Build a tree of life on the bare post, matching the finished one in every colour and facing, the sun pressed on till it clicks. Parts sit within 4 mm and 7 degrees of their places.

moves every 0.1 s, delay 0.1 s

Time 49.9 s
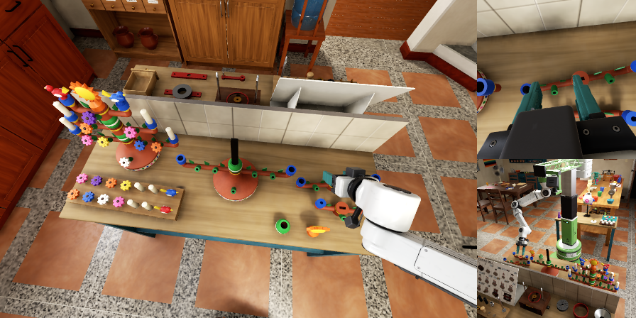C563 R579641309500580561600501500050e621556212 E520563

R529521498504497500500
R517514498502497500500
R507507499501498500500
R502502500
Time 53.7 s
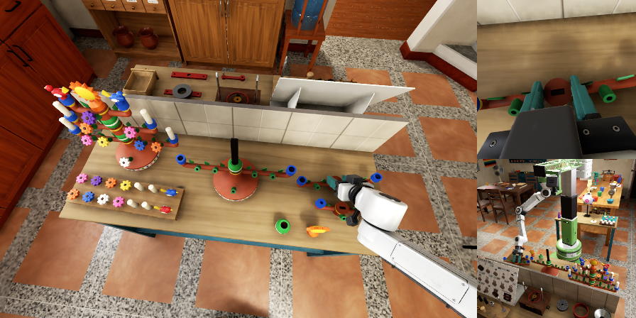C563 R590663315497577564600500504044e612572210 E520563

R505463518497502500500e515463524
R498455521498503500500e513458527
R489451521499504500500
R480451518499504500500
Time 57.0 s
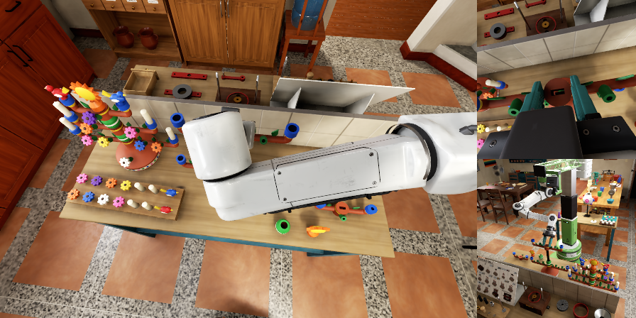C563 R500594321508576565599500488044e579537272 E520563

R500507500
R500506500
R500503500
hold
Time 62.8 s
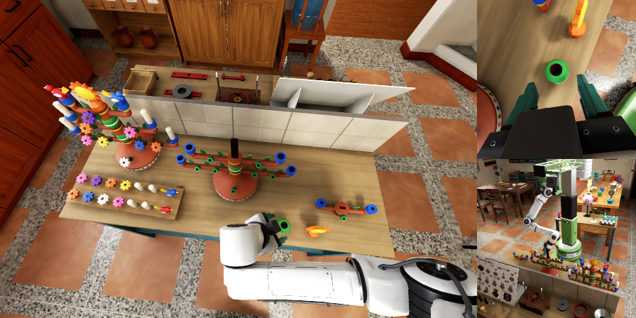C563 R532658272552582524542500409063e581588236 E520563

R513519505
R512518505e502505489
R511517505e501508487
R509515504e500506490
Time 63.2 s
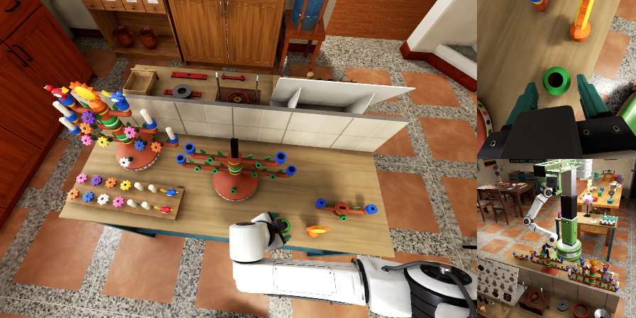C563 R538666274552582524542500409063e582589234 E520563

R507511503e500505492
R504506502e499504493
R502502501
hold
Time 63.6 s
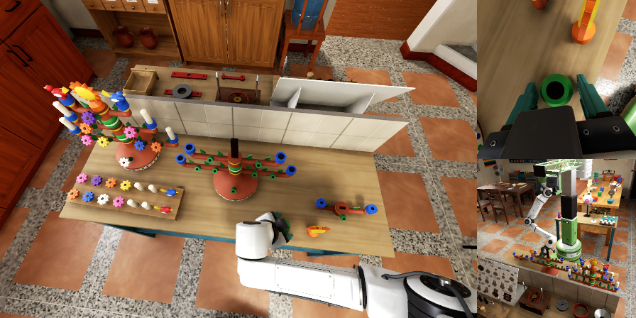C563 R540671276552582524542500409063e582591230 E520563

hold
R500500499500500500470
hold
hold
hold
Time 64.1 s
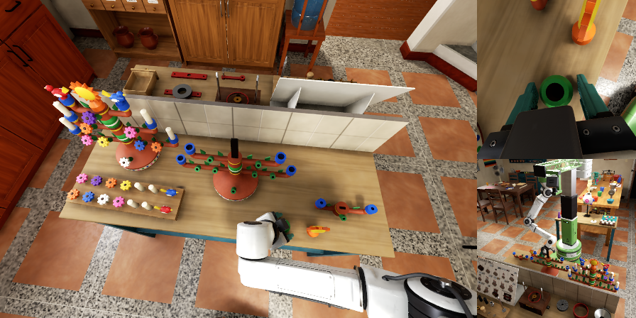C563 R541671276552582524542500409058e582591230 E520563

hold
hold
hold
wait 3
R499496500
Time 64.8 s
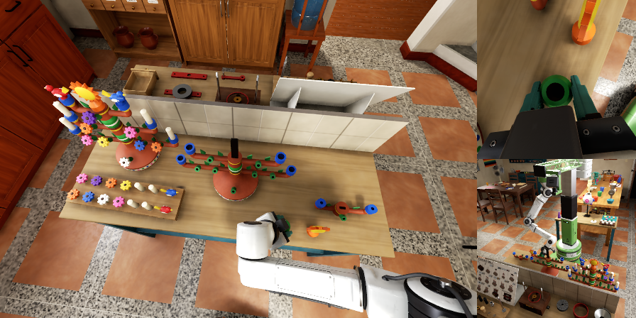C563 R541671276552582524542500409044e582591230 E520563

R500490500
R500481502
R499474506500498501500
R497466512499495502500e511487510
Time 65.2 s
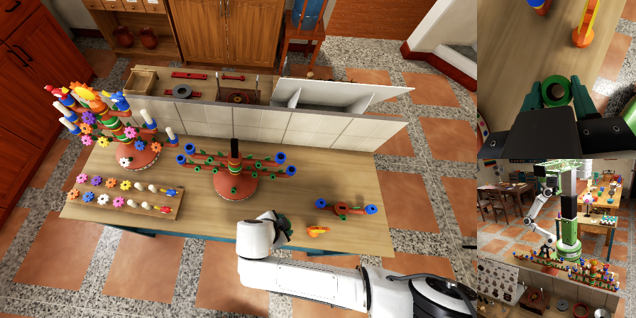C563 R541666276552582524542500409044e583591230 E520563

R496457518498491502500e514481516
R493451522498487502500e514477519
R490449523499485502500e513475519
R487450523499484503500e511474520
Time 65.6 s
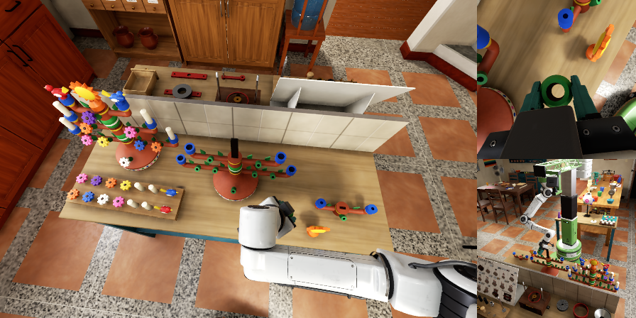C563 R538648284545584529555500416044e589583235 E520563

R486450522498483502500e509474521
R485450521498483501500e507474522
R483450520499483501500e503474522
R481451521500484501500e500474523
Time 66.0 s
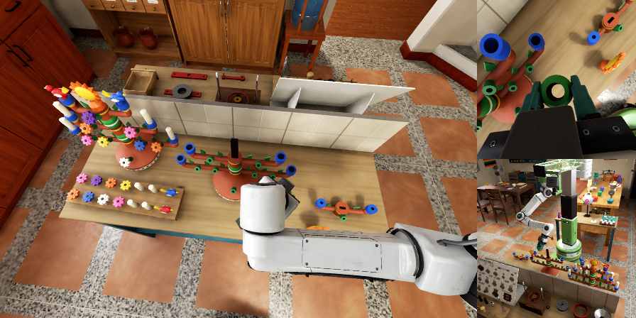C563 R532627293534586537573500432044e592573244 E520563

R478452521500485501500e496474524
R476454522500485500500e493465530
R473456523501486499500e490458534
R469460526502487499500e484462533
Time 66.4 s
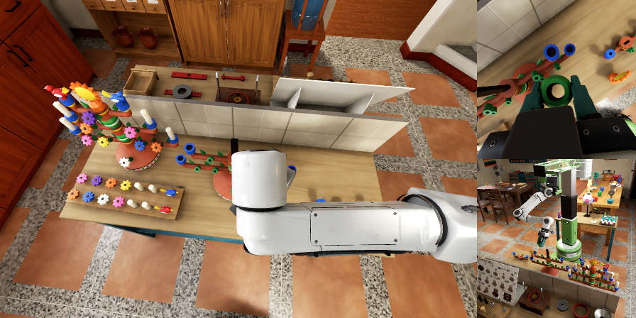C563 R523608302525586543587500450044e591561254 E520563

R465466528502489499500e476473529
R463476530503492499500e470483526
R462487532504496499500e464490524
R467498528505498499500e467497518
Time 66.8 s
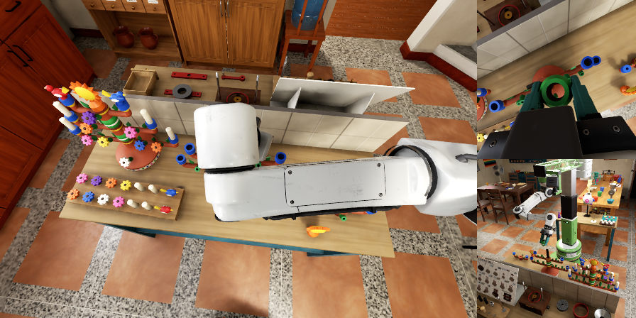C563 R508595314520585549593500462044e582548267 E520563

R478507518504499499500e476502510
R490510509e488503504
R497506503e495502501
hold
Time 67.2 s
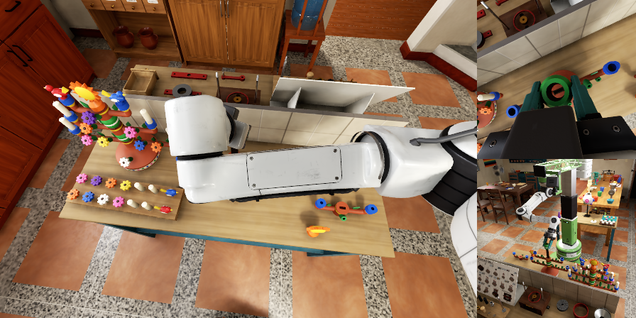C563 R500597321521582553593500463044e572548272 E520563

hold
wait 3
R501500499
hold
hold
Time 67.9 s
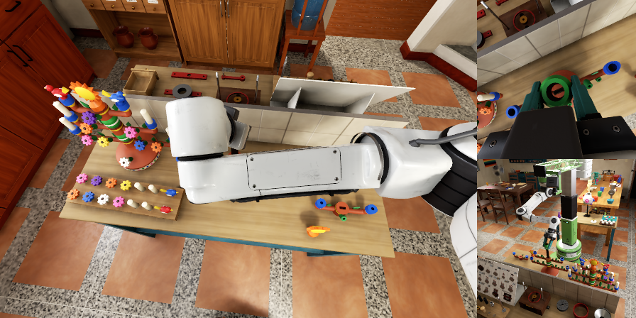C563 R500598321521582553593500463044e572548272 E520563

hold
R499504499
R499508499
R499510499
R500511500
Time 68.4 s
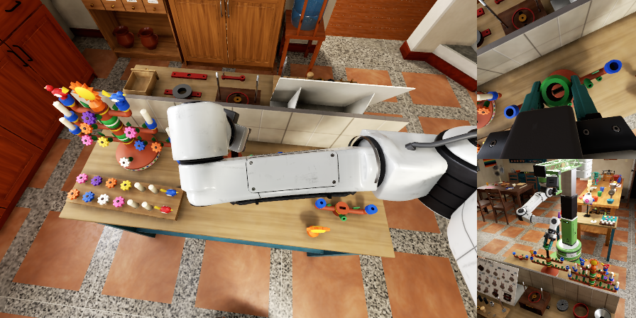C563 R500600320521582553593500463044e572549272 E520563

R500519500
R500528500e498510497
R500536500
R500539500
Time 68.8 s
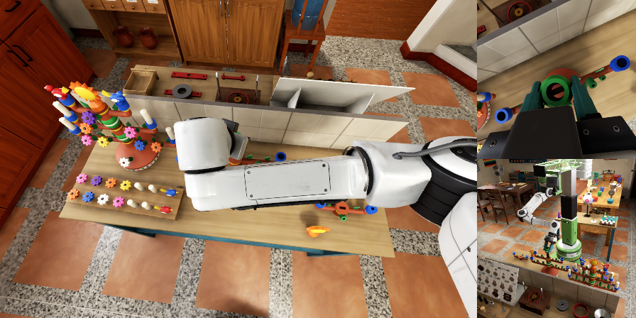C563 R500609321521582553593500463044e571553271 E520563

R500534499
R500524499e497509497
R500515500
R499509500
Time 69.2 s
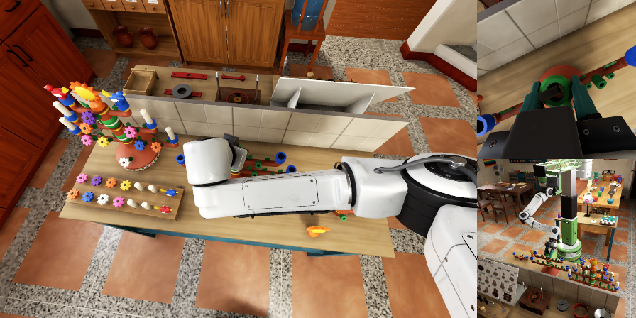C563 R500622321521582553593500463044e569559268 E520563

R500504499
R500501499
hold
hold
R500499500500500500500
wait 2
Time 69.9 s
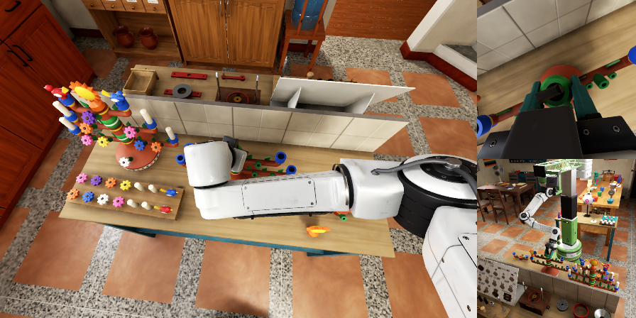C563 R500624321521582553593500463044e569560268 E520563

hold
R500500500500500500518
hold
hold
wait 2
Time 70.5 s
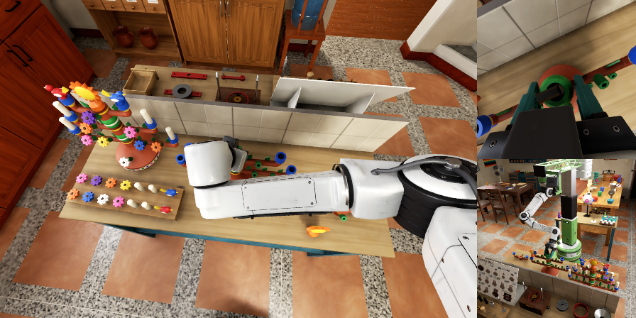C563 R500624321521582553593500463058e569560268 E520563

hold
R499497497
R498489492
R496483488
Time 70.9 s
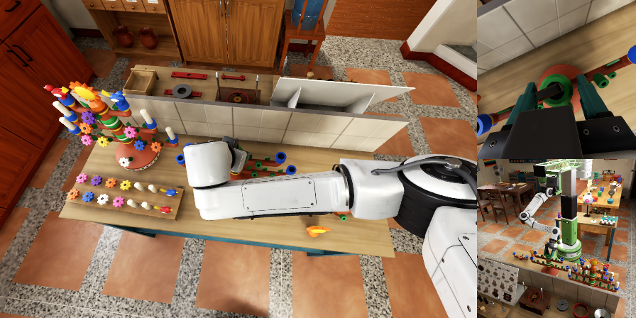C563 R500623320521582553593500463062e569560268 E520563

R495480487
R498482484498500500492e504493502
R506487478495498502500e515493497
R518493472492497503500e528496489
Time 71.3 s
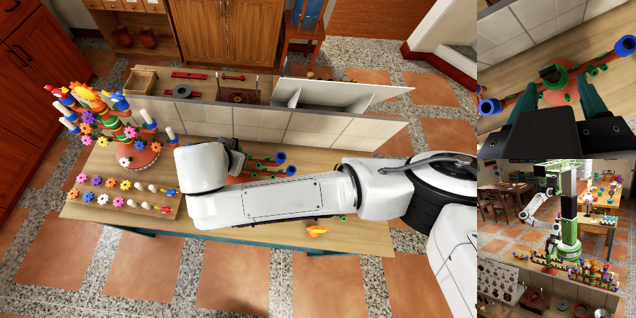C563 R499615314520583552593500464062e570558268 E520563

R532499468490496503500e541499479
R542504468490498503500e548499472
R549510474491501503500e549499467
R552514481493504503500e546498464
